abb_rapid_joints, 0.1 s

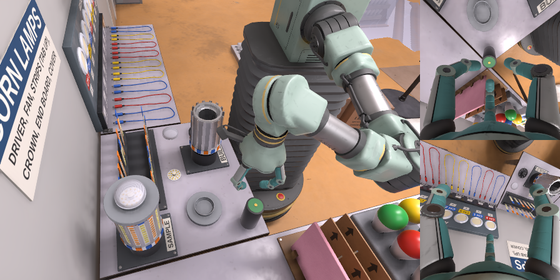R joints 128 4 -101 54 -104 134 92, 522 -21 1239, 0 0 -100, 0 100 0, 142, tips 0 -82 147, 71 41 147, -71 41 147. L joints -23 76 43 117 -153 149 -131, 291 522 966, 0 -1 -100, 1 -100 1, 45, tips 0 37 145, 24 -14 143, -24 -14 143. Torso joints 341. Base. Camera 450 822 1449, -11 -66 -75, -99 9 7
T_ROB_R: MoveAbsJ [127.9,4.3,-101.4,54.2,-103.7,133.6,91.6], vmax, fine, tool0;
T_ROB_R: g_MoveTo 142.1;
T_ROB_R: Set_thumb [0.0,-81.8,146.7];
T_ROB_R: Set_index [70.7,40.8,146.7];
T_ROB_R: Set_middle [-70.7,40.8,146.7];
T_ROB_L: MoveAbsJ [-22.5,76.2,43.4,117.3,-153.3,148.9,-131.3], vmax, fine, tool0;
T_ROB_L: g_MoveTo 44.8;
T_ROB_L: Set_thumb [0.0,37.0,145.2];
T_ROB_L: Set_index [23.5,-13.5,143.2];
T_ROB_L: Set_middle [-23.5,-13.5,143.2];
Set_torso [341.0];
Set_base [0.0,0.0,0.0];

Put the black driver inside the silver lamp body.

T_ROB_R: MoveAbsJ [127.9,4.3,-101.3,54.3,-103.7,133.5,91.8], vmax, fine, tool0;
T_ROB_L: MoveAbsJ [-34.0,70.6,48.4,117.8,-151.9,138.8,-129.1], vmax, fine, tool0;
T_ROB_L: g_MoveTo 66.0;
T_ROB_L: Set_thumb [0.0,41.7,146.9];
T_ROB_L: Set_index [36.2,-21.0,146.8];
T_ROB_L: Set_middle [-36.1,-21.0,146.8];
Set_base [0.0,0.1,0.0];
